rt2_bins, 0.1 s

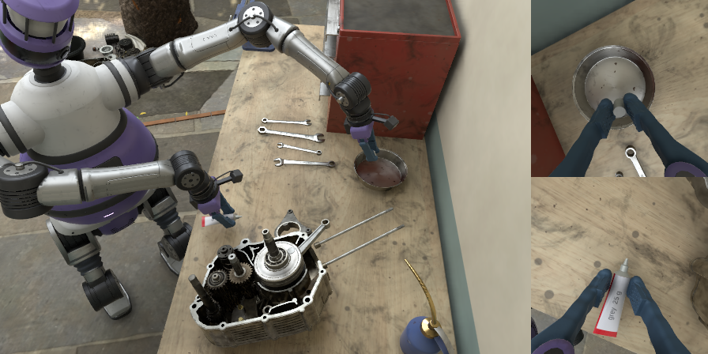R 505 193 48, 19 31 -93, 85 -52 0, 22. L 608 606 102, 34 22 -92, 56 -83 1, 13. Camera 1068 -105 961, -51 38 -77, 61 79 -1

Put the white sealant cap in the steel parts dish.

0 128 128 128 128 128 128 202 130 130 126 129 128 128 254
